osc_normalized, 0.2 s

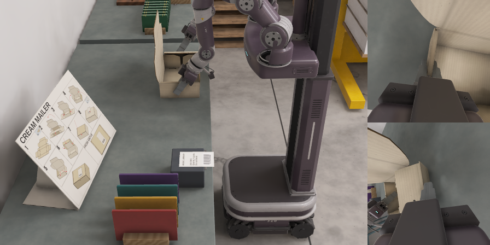R 431 -199 71, 57 44 -70, -3 -83 -55, 0. L 439 93 38, 56 -1 -83, -2 -100 0, 13. Base. Camera 357 1808 1103, 3 -81 -58, -100 -1 -3

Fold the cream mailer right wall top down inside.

[-0.003, -0.093, 0.042, 0.038, -0.002, 0.000, 0.45, 0.000, -0.005, 0.001, 0.000, 0.000, 0.000, 1.00, 0.000, 0.000, 0.000]
